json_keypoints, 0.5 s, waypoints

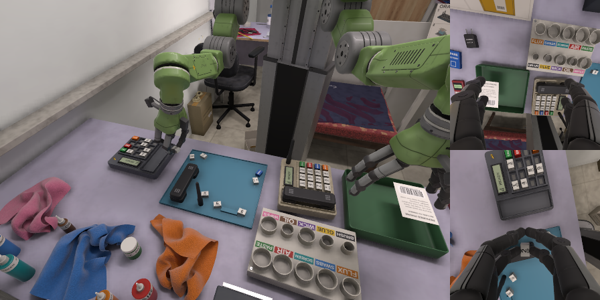R 500 -125 124, 3 -25 -97, -99 -13 0, 0, tips 18 -6 146, 18 7 146, -18 14 146, -18 -15 147. L 393 430 217, 0 0 -100, 42 -91 0, 126, tips 18 74 147, 18 -74 147, -18 -74 147, -18 74 147. Base. Camera 805 339 579, -57 -47 -68, -61 79 -3
{"right": {"points": [496.6, -95.9, 240.7, 510.4, -124.1, 124.5, 490.6, -126.7, 124.5], "thumb": [18.2, -5.7, 146.4], "index": [18.4, 7.3, 146.2], "middle": [-18.4, 14.1, 146.1], "ring": [-18.4, -14.6, 146.5]}, "left": {"points": [392.1, 429.8, 336.7, 423.4, 363.6, 216.8, 361.8, 496.1, 216.6], "thumb": [18.4, 74.0, 146.6], "index": [18.4, -74.1, 146.5], "middle": [-18.4, -74.1, 146.5], "ring": [-18.4, 74.1, 146.5]}, "base": [0.0, 0.0, 0.000]}

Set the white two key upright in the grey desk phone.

{"right": {"points": [537.3, -237.6, 216.4, 555.4, -264.8, 100.5, 536.3, -270.5, 100.5], "thumb": [18.2, -3.4, 145.6], "index": [18.4, 3.7, 145.0], "middle": [-18.4, 9.8, 144.8], "ring": [-18.4, -10.1, 145.1]}, "left": {"points": [392.1, 430.3, 336.6, 422.5, 363.8, 216.6, 362.5, 497.0, 216.6]}, "base": [0.2, 0.0, 0.000]}
